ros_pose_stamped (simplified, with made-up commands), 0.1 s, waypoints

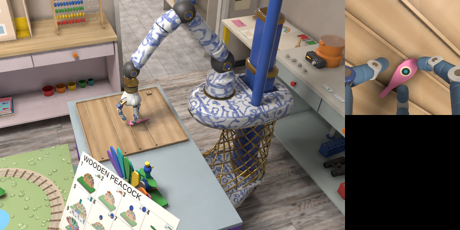R 519 23 60, 5 3 -100, 17 -99 -2, 45, tips 0 -30 147, 27 15 147, -26 16 147. Base. Camera 835 1339 1140, -29 -73 -62, -94 35 2
pose: {position: {x: 0.5187, y: 0.0231, z: 0.0599}, orientation: {x: -0.996, y: -0.084, z: -0.028, w: 0.012}}
gripper: {position: 0.0453}
thumb: {thumb_x: 0.0000, thumb_y: -0.0303, thumb_z: 0.1470}
index: {index_x: 0.0271, index_y: 0.0152, index_z: 0.1470}
middle: {middle_x: -0.0262, middle_y: 0.0156, middle_z: 0.1469}
base: {forward: 0.0000, left: 0.0000, turn_left: 0.000}

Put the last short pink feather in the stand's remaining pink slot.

pose: {position: {x: 0.5148, y: 0.0056, z: 0.0540}, orientation: {x: -0.996, y: -0.088, z: -0.003, w: 0.001}}
gripper: {position: 0.0451}
thumb: {thumb_x: 0.0000, thumb_y: -0.0308, thumb_z: 0.1470}
index: {index_x: 0.0267, index_y: 0.0152, index_z: 0.1469}
middle: {middle_x: -0.0266, middle_y: 0.0149, middle_z: 0.1468}
base: {forward: 0.0000, left: -0.0008, turn_left: 0.000}
